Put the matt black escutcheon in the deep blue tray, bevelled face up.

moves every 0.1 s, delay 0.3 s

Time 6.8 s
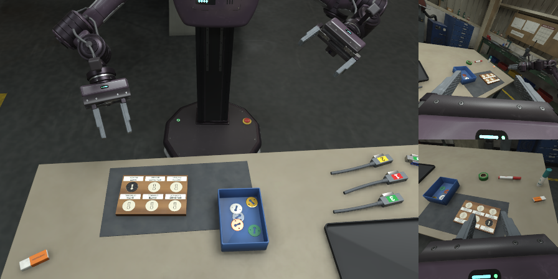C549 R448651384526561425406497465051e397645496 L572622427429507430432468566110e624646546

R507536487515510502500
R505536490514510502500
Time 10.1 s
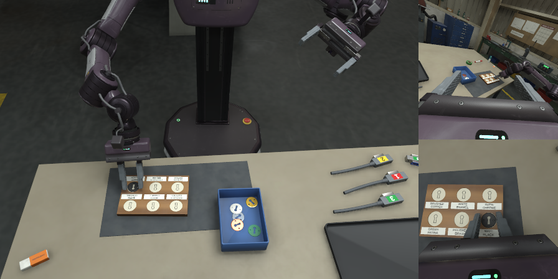C549 R452688372505584446401500490031e416646476 L572622427429507430432468566110e624646546

R496502502
R495501501
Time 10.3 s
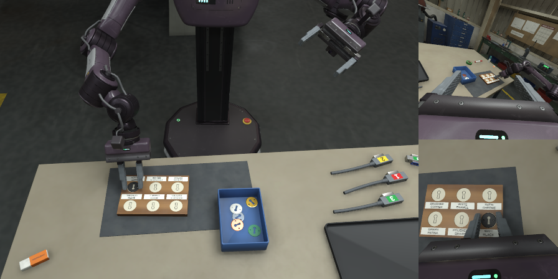C549 R452688372505584447401500490031e416646476 L572622427429507430432468566110e624646546

hold
hold
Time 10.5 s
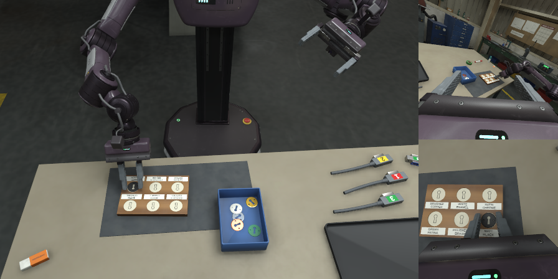C549 R452688372505584447401500490031e416646476 L572622427429507430432468566110e624646546

hold
R498496501
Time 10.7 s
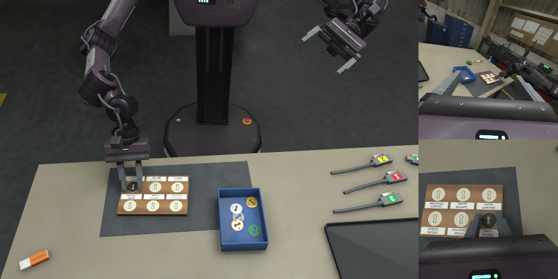C549 R452688372506585447401500489031e416646476 L572622427429507430432468566110e624646546

R501489501
R512482498
R524480495500499499500
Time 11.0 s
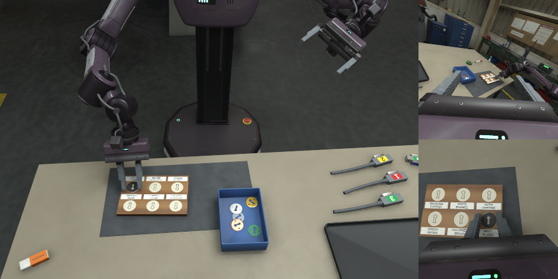C549 R452688372506585447401500489031e416646476 L572622427429507430432468566110e624646546

R536481493499498499500
R545484491498497498500
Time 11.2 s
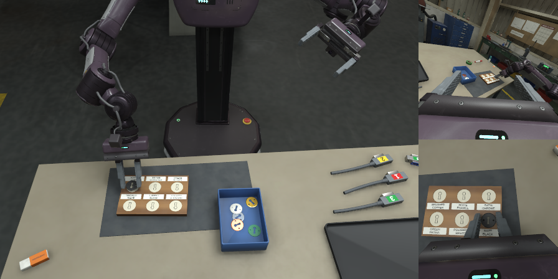C549 R452685372505585447401500490031e416646475 L571622427428507431432468566110e624646546

R550487489498497498500
R553489488498497498500e533494483
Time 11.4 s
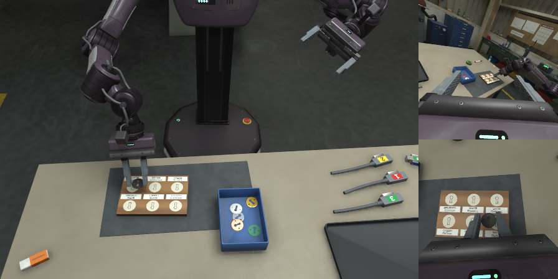C549 R459681370507585447401501489031e419644472 L572622427429507430432468566110e624646546

R554491489498497498500
R553492489498497498500
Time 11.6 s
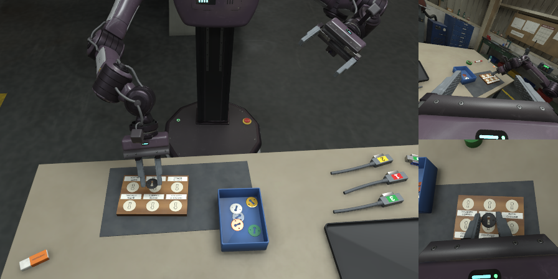C549 R469678368509584446401502486031e424643469 L572622427429507430432468566110e624646546

R553493489498497498500
R553495489498497498500
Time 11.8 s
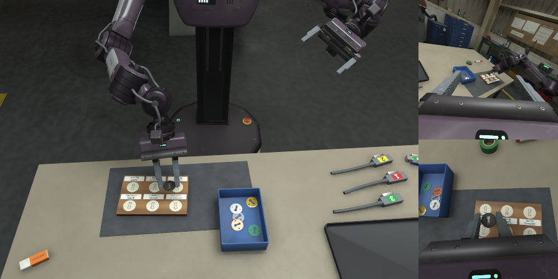C549 R481676365511583446401503484031e431641465 L572622427429507430432468566110e624646546

R553497489498497498500
R551498489498497498500
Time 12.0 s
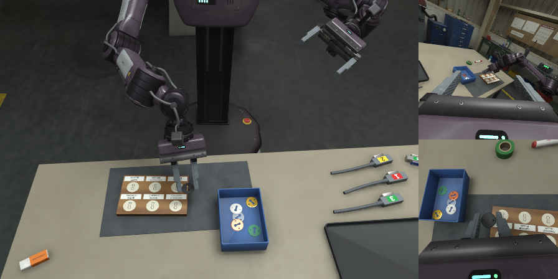C549 R493674362513582445402504482031e438639462 L572622427429507430432468566110e624646546

R546499491498497498500
R539501493498498498500
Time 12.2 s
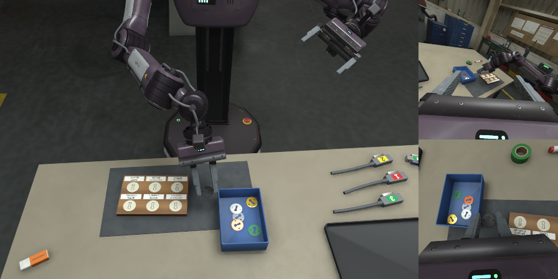C549 R505674359516582444402505480031e446636459 L572622427429507430432468566110e624646546

R528504495
R517505496499499499500
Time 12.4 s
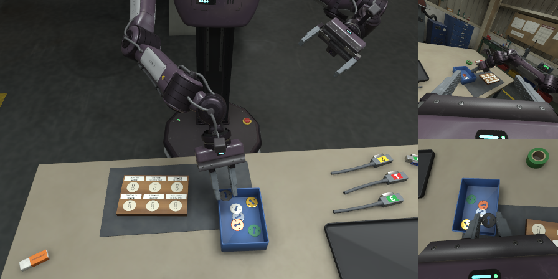C549 R517674357518581444403506477031e454632457 L572622427429507430432468566110e624646546

R507503499
hold
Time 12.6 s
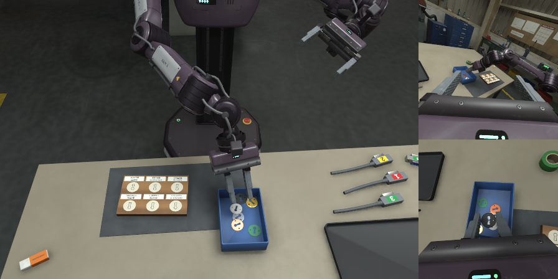C549 R525674355519580443403507476031e461628456 L572622427429507430432468566110e624646546

hold
hold
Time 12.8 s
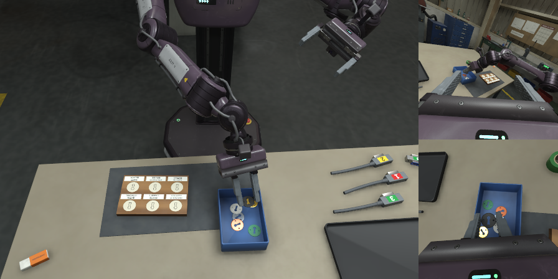C549 R528676354520580443403507475031e466626456 L572622427429507430432468566110e624646546

hold
hold
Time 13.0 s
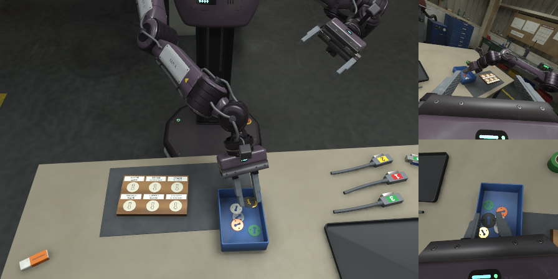C549 R528676354520580443403507475031e466626456 L572622427429507430432468566110e624646546

R500506501
R500514501
R500519502500501499500
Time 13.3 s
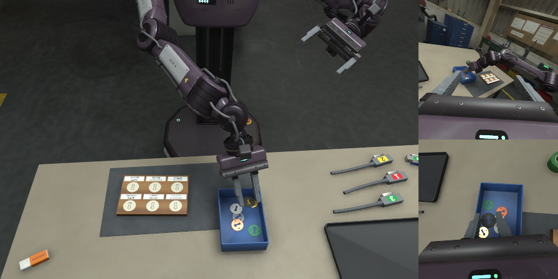C549 R528676354520580443403507475031e466626456 L572622427428507430432468566110e624646546

R501520502
R501517501500501499500
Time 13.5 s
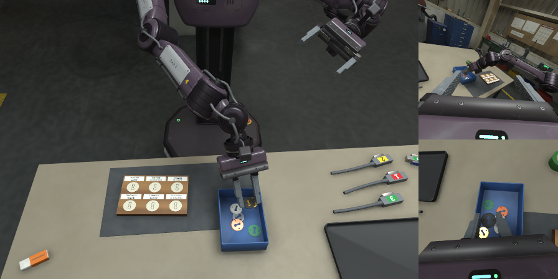C549 R528678354520580443403507475031e467626456 L572622427429507430432468566110e624646546

R501514501
R500509502
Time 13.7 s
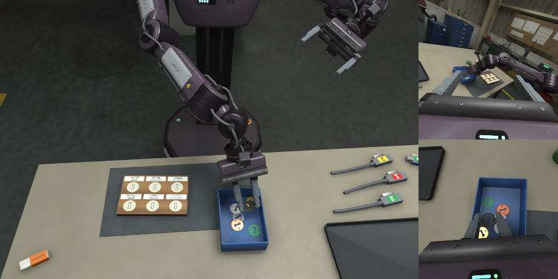C549 R529683354521580443403508476031e468628457 L572622427429507430432468566110e624646546

R499504503
R498501502
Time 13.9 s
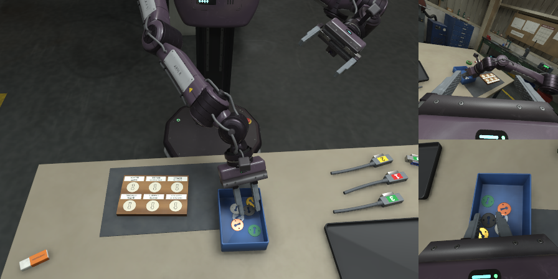C549 R529686354521580443403508477031e469628457 L572622427429507430432468566110e624646546

hold
R499499502
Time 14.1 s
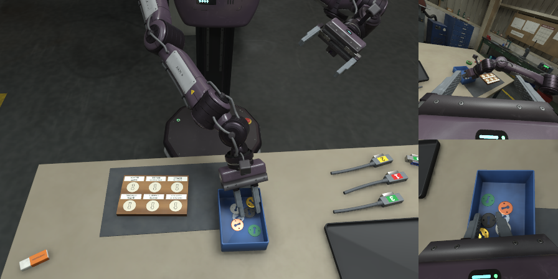C549 R530688354521580443403508477031e471628458 L572622427429507430432468566110e624646546

hold
hold
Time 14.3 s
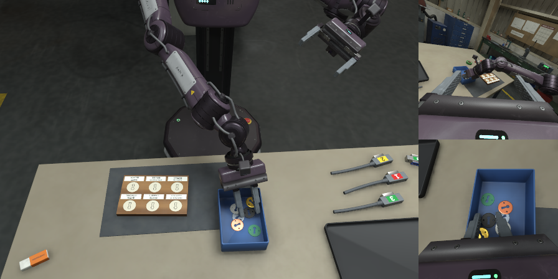C549 R529689354521580443403508477031e471628458 L572622427429507430432468566110e624646546

hold
R498499503
hold
R498499503
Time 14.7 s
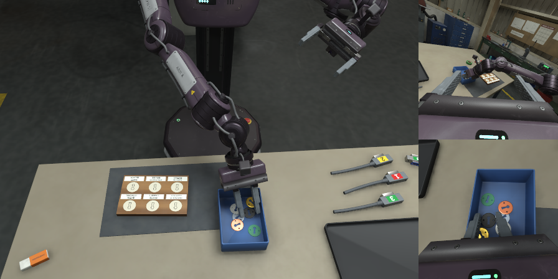C549 R530689354521580443403508477031e471628458 L572622427428507430432468566110e624646546

hold
hold
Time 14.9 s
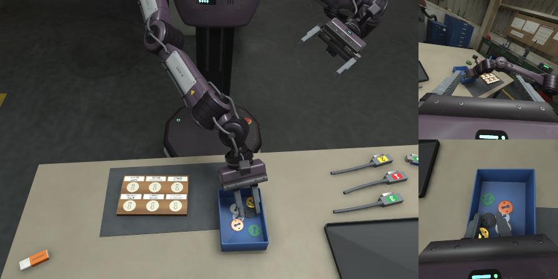C549 R530689354521580443403508477031e471628458 L572622427429507430432468566110e624646546

R499499502500500499510
R499499502500500499504
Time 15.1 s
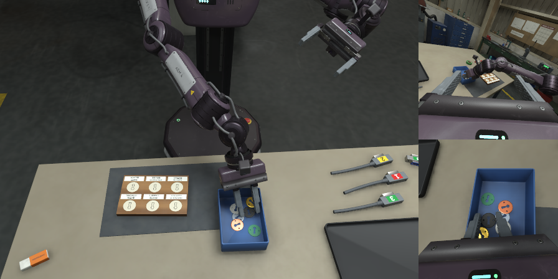C549 R529689354521580443403508477031e470629458 L572622427429507430432468566110e624646546

R498498502500500500500
R498492502
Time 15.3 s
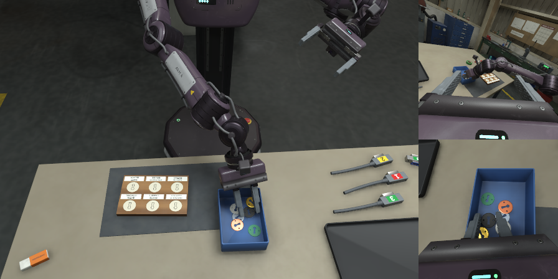C549 R529689354521580443403508477031e470629458 L572622427429507430432468566110e624646546

R497484502
R497473502e494498498
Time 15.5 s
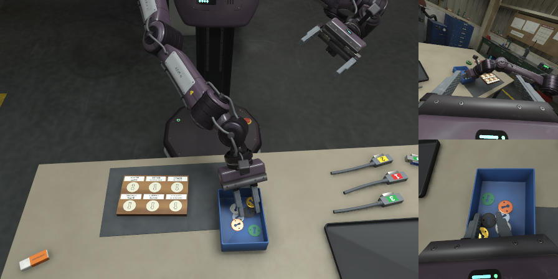C549 R529689354521580443403509476031e470629458 L572622427429507430432468566110e624646546

R495466503500500500540
R494461507501500502540
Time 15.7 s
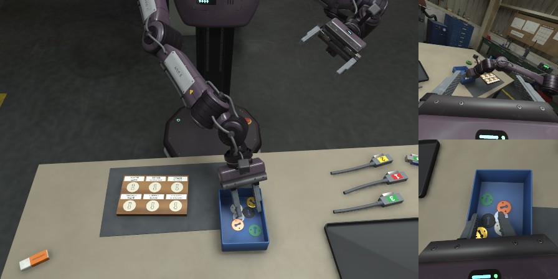C549 R529687354521580443403508477040e469629458 L572622427428507430432468566110e624646546

R492458511502500505540
R491463515503500506540
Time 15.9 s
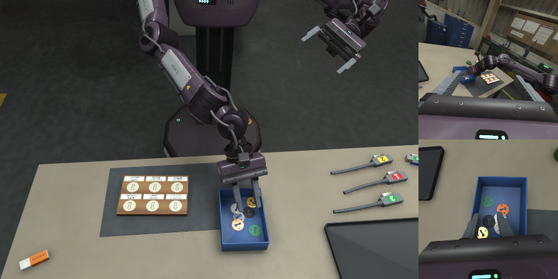C549 R528680354521580443403509477035e467629457 L572622427428507430432468566110e624646546

R492469518502500505530
R494478517502500504500
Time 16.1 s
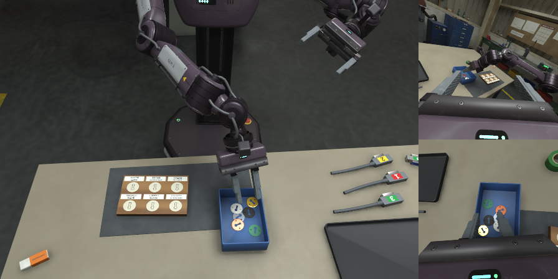C549 R527672356519581444403507477043e465628456 L572622427428507430432468566110e624646546

R495485513502500503500
R497492507
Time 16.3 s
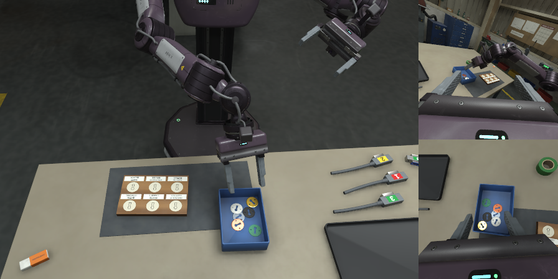C549 R525664359515582445403503477072e464625455 L572622427428507430432468566110e624646546

hold
hold
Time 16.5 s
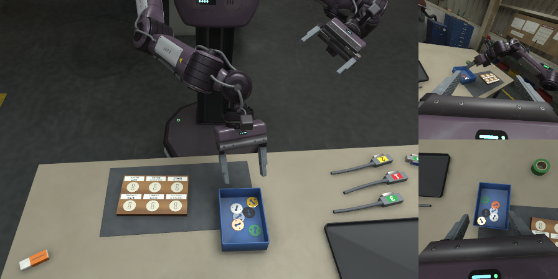C549 R524660362513583446403500477080e464625455 L572622427428507430432468566110e624646546

hold
hold
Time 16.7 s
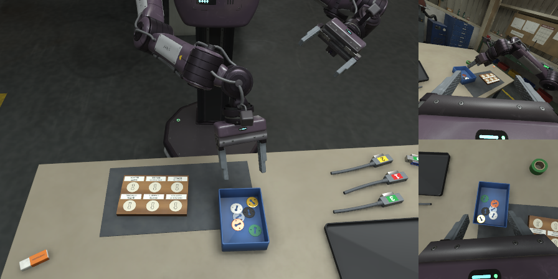C549 R524659363513584447403500477080e464624455 L572622427428507430432468566110e624646546

R500499502
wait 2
R499500501
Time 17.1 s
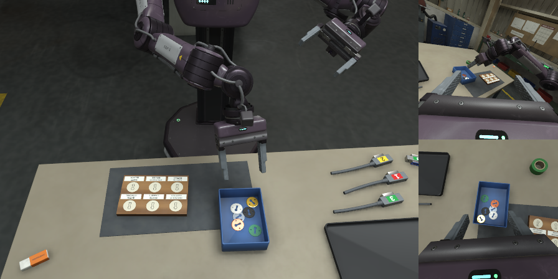C549 R524659363513584447403500477080e464624455 L572622427428507430432468566110e624646546

hold
hold
hold
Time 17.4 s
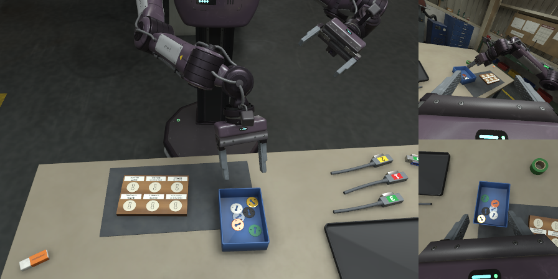C549 R524659363513584447403500477080e464624455 L572622427429507430432468566110e624646546

hold
hold
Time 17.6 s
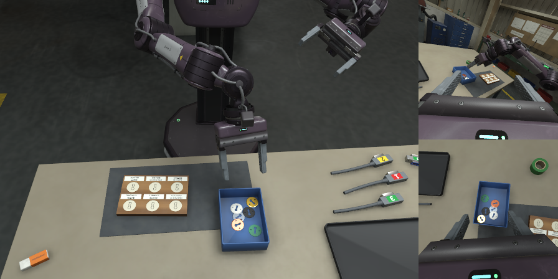C549 R524659363513584447403500477080e464624455 L572622427429507430432468566110e624646546

hold
hold
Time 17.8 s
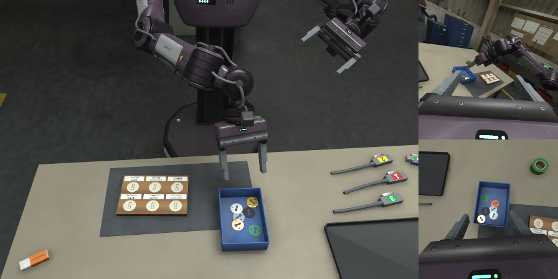C549 R524659363513584447403500477080e464624455 L572622427429507430432468566110e624646546

hold
hold
